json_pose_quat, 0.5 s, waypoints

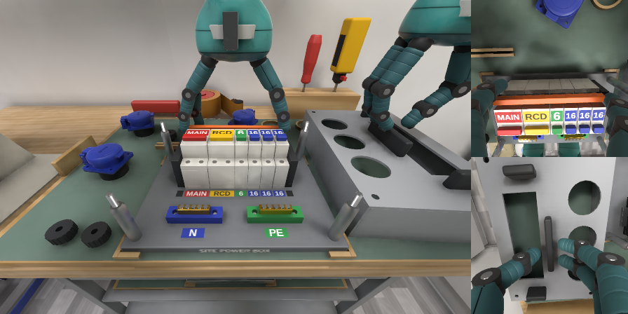R 428 -228 112, 0 0 -100, 7 100 0, 21, tips 0 -20 146, 12 18 146, -12 18 147. L 449 1 94, 0 -1 -100, -8 -100 1, 126, tips 0 77 145, 12 -60 148, -12 -78 145. Base. Head 0 37. Camera 195 0 218, 80 0 -60, 0 -100 0
{"right": {"position": [0.428, -0.228, 0.112], "rotation": [0.002, 0.033, 0.999, -0.002], "gripper": 0.021, "thumb": [0.000, -0.020, 0.146], "index": [0.012, 0.018, 0.146], "middle": [-0.012, 0.018, 0.147]}, "left": {"position": [0.449, 0.001, 0.094], "rotation": [0.004, 0.999, -0.038, 0.001], "gripper": 0.126, "thumb": [0.000, 0.077, 0.145], "index": [0.012, -0.060, 0.148], "middle": [-0.012, -0.078, 0.145]}, "base": [0.000, 0.000, 0.000], "head": [-0.001, 0.648]}

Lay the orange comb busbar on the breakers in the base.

{"right": {"rotation": [0.002, 0.032, 0.999, -0.002]}, "left": {"position": [0.446, -0.001, 0.092], "rotation": [0.008, 0.999, -0.038, 0.001], "gripper": 0.114, "thumb": [0.000, 0.068, 0.148], "middle": [-0.012, -0.063, 0.150]}, "head": [-0.002, 0.646]}
